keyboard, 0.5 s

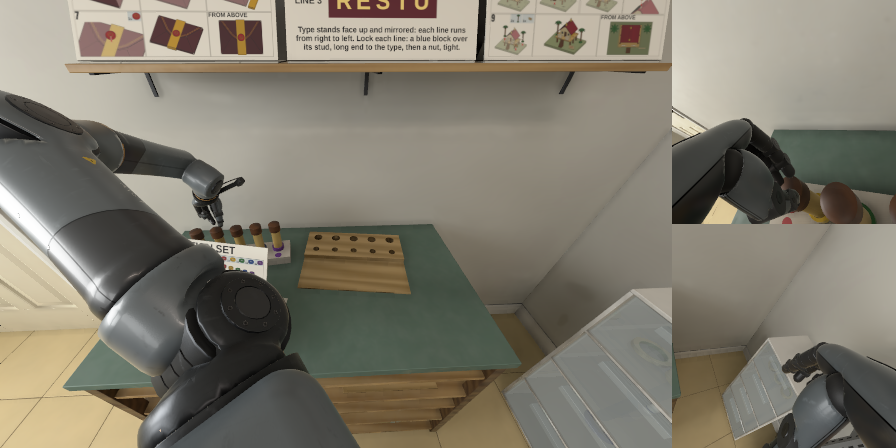R 515 205 55, 0 100 0, 79 0 61, 96, tips 17 -13 122, 29 106 123, 6 107 125, -18 107 121. L -401 450 612, 1 100 1, 75 0 -66, 13, tips 17 -31 124, 25 -61 125, 6 -60 125, -13 -40 67. Base. Head 52 37. Camera 635, 0 60 80, 100 0 0

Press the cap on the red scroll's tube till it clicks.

L> a72 f13 s12 x13 thumb 0 -7 0 index -2 7 0 middle 0 8 0
